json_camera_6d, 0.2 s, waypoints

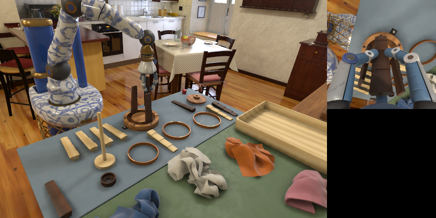R -85 -108 1084, -4 87 50, 62 41 -67, 16, tips 0 -16 146, 15 7 147, -13 8 148. Base. Camera 598, 4 -87 -49
{"arm": {"position": [-0.085, -0.108, 1.084], "rotation": [0.786, -0.283, 0.549, 0.617, 0.412, -0.671], "gripper": 0.016, "thumb": [0.000, -0.016, 0.146], "index": [0.015, 0.007, 0.147], "middle": [-0.013, 0.008, 0.148]}, "base": [0.000, 0.000, 0.000]}

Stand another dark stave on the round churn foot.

{"arm": {"position": [-0.086, -0.093, 1.092], "rotation": [0.785, -0.284, 0.550, 0.618, 0.407, -0.672], "gripper": 0.001, "thumb": [0.000, -0.012, 0.145], "index": [0.009, 0.009, 0.145], "middle": [0.004, -0.003, 0.137]}, "base": [0.000, 0.000, 0.000]}
